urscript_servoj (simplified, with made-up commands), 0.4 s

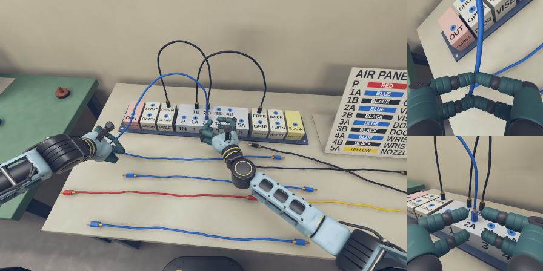R joints 13 22 -51 91 111 26 4, 568 -32 109, 93 35 -8, 35 -94 4, 15, tips 19 -16 109, 19 16 109, -19 16 109, -19 -16 109. L joints 7 69 -34 119 30 -47 99, 490 300 87, 63 -8 -77, -56 -73 -38, 0, tips 19 6 109, 19 -7 108, -19 -5 107, -19 4 106. Torso joints 753. Base. Head 0 54. Camera 126 1 643, 58 0 -81, 0 -100 0
right: servoj([0.2297, 0.3836, -0.8818, 1.5884, 1.9336, 0.4605, 0.0636])
right: rq_move(221)
right: set_thumb([0.019, -0.016, 0.109])
right: set_index([0.019, 0.016, 0.109])
right: set_middle([-0.019, 0.016, 0.109])
right: set_ring([-0.019, -0.016, 0.109])
left: servoj([0.1218, 1.2068, -0.5970, 2.0760, 0.5312, -0.8271, 1.7283])
left: rq_move(255)
left: set_thumb([0.019, 0.006, 0.109])
left: set_index([0.019, -0.007, 0.108])
left: set_middle([-0.019, -0.005, 0.107])
left: set_ring([-0.019, 0.004, 0.106])
set_torso([0.753])
set_base([0.000, 0.000, 0.0000])
set_head([0.0005, 0.9488])

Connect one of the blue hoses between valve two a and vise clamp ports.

right: servoj([0.2298, 0.3837, -0.8819, 1.5886, 1.9355, 0.4607, 0.0620])
right: rq_move(220)
right: set_thumb([0.019, -0.015, 0.109])
left: servoj([0.2611, 1.2972, -0.6607, 1.9174, 1.0877, -0.9315, 1.1695])
left: set_thumb([0.019, -0.010, 0.093])
left: set_index([0.019, 0.015, 0.084])
left: set_middle([-0.019, 0.014, 0.086])
left: set_ring([-0.019, -0.014, 0.087])
